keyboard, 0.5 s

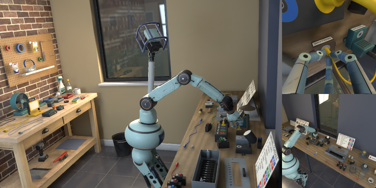R 671 836 1927, 44 86 25, 75 -51 43, 11, tips 0 -17 147, 9 7 145, -10 6 147. Base. Camera 908, -3 26 97, 100 10 0

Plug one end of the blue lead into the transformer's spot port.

> a5 r9 s2 z8 index 12 1 4 middle -10 2 3
